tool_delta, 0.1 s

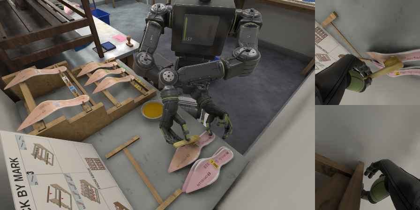R 247 574 344, -25 21 -95, 96 -7 -27, 40, tips 14 20 124, 24 75 125, 6 74 125, -10 40 66, -21 39 60. L 91 475 265, 61 20 -77, 64 -69 33, 3, tips 13 -41 123, 22 -57 125, 4 -61 125, -14 -62 123, -28 -65 110. Base. Camera 1387, -1 75 67, 100 1 0

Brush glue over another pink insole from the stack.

R504499500500501500501t510500501i500500500m500500500r500500501l501500500 L500499500501500499497t506481491i499513495m500500500r501506498l500500500 B500500500
